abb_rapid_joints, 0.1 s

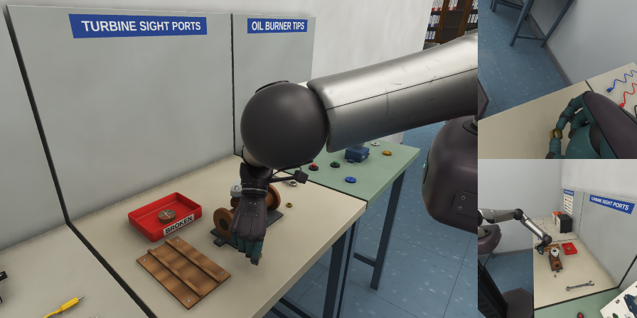R joints -49 102 -61 91 -68 -99 11, 425 117 33, 0 0 -100, -47 88 0, 4, tips 18 32 107, 18 60 108, 6 44 64, -10 41 57, -21 41 52. Torso joints 920. Base. Camera 121 543 505, 58 -71 -40, -78 -63 -1
MoveAbsJ [-48.6,102.0,-61.5,91.2,-67.7,-98.7,11.5], vmax, fine, tool0;
g_MoveTo 4.4;
Set_thumb [18.0,32.3,106.6];
Set_index [18.0,59.8,108.3];
Set_middle [6.5,43.5,64.1];
Set_ring [-10.1,40.5,57.2];
Set_little [-21.5,40.6,52.2];
Set_torso [920.1];
Set_base [0.0,0.0,0.0];

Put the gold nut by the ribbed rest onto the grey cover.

MoveAbsJ [-47.0,97.2,-64.4,82.2,-90.6,-100.4,-7.4], vmax, fine, tool0;
g_MoveTo 0.0;
Set_thumb [18.8,41.9,101.5];
Set_index [20.6,48.7,101.7];
Set_middle [6.5,44.5,63.3];
Set_ring [-10.4,40.9,57.0];
Set_little [-21.2,41.0,51.6];
Set_base [0.1,0.0,0.0];
